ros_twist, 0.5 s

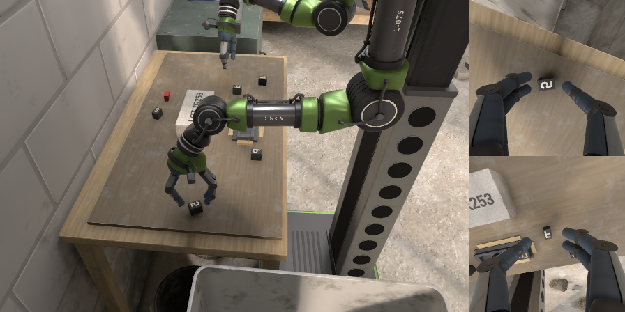R 389 -294 145, 0 0 -100, -18 -98 0, 48, tips 0 -33 145, 12 32 147, -12 32 147. L 432 276 73, -9 18 -98, 98 21 -5, 48, tips 0 33 146, 12 -32 146, -12 -33 147. Base. Camera 291 886 804, 5 -72 -69, -100 -6 0

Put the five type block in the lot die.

right_twist: {linear: {x: 0.000, y: 0.000, z: 0.000}, angular: {x: 0.00, y: 0.00, z: 0.00}}
right_gripper: {position: 0.048}
right_thumb: {thumb_x: 0.000, thumb_y: 0.000, thumb_z: 0.000}
right_index: {index_x: 0.000, index_y: 0.000, index_z: 0.000}
right_middle: {middle_x: 0.000, middle_y: 0.000, middle_z: 0.000}
left_twist: {linear: {x: 0.001, y: -0.001, z: -0.051}, angular: {x: 0.00, y: 0.00, z: -0.01}}
left_gripper: {position: 0.029}
left_thumb: {thumb_x: 0.000, thumb_y: -0.019, thumb_z: -0.002}
left_index: {index_x: 0.000, index_y: 0.015, index_z: -0.001}
left_middle: {middle_x: 0.000, middle_y: 0.016, middle_z: -0.001}
cmd_vel: {linear: {x: 0.000, y: 0.000}, angular: {z: 0.000}}
